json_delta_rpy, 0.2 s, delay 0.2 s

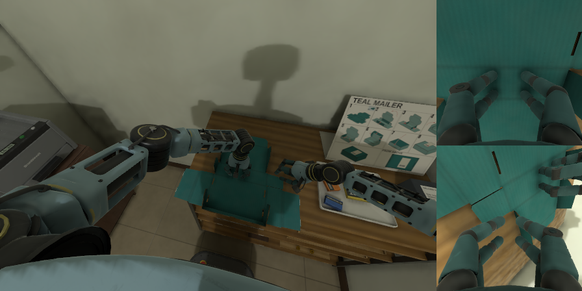R 509 -169 925, 32 49 -81, 30 76 58, 15, tips 20 -14 130, 19 18 131, -19 18 131, -19 -18 131. L 495 17 878, 0 -1 -100, 3 100 -1, 36, tips 19 26 131, 19 -27 132, -19 -27 132, -19 27 131. Base. Camera 121 17 1545, 59 14 -79, 23 -97 0

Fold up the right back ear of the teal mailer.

{"right": {"position": {"x": -1.3, "y": -6.8, "z": -4.5}, "rotation": {"roll": 0.7, "pitch": -0.4, "yaw": -2.0}, "grip": 0.17}, "left": {"position": {"x": 0.0, "y": -0.3, "z": 0.0}, "thumb": {"thumb_x": -1.0, "thumb_y": -0.7, "thumb_z": -0.8}}}
